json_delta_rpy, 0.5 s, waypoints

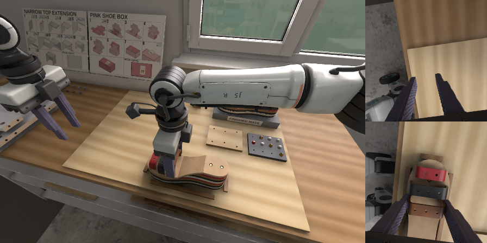R 387 85 71, 0 0 -100, 100 -6 0, 71. L 387 399 151, 0 0 -100, 100 -6 0, 40. Base. Camera 150 15 481, 70 13 -70, 19 -98 0

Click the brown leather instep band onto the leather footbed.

{"right": {"position": {"x": 0.1, "y": 0.1, "z": -17.0}, "rotation": {"roll": 0.1, "pitch": 0.0, "yaw": 0.1}, "grip": 0.48}}
